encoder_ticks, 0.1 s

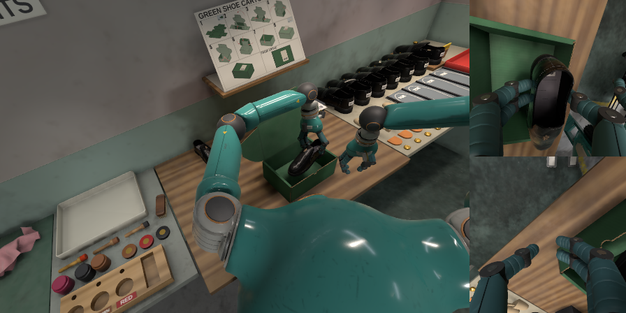R joints 109 64 -91 120 94 -74 -14, 416 -142 161, 10 0 -99, -4 100 -1, 24, tips 0 -21 145, 12 20 147, -12 20 146. L joints 99 31 -70 68 -77 88 -74, 512 -14 162, -17 -19 -97, -64 -73 25, 43, tips 0 30 144, 12 -29 146, -12 -31 146. Torso joints 466. Base. Camera -191 92 824, 68 22 -70, 17 -97 -14
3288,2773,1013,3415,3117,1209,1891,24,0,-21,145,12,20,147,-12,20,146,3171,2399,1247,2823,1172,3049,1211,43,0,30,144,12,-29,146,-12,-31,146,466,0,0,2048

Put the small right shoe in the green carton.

3288,2773,1014,3417,3117,1209,1892,24,0,-22,145,12,20,146,-12,20,146,3136,2390,1232,2811,1149,3017,1196,29,0,8,138,12,-11,141,-12,-10,139,466,0,0,2048
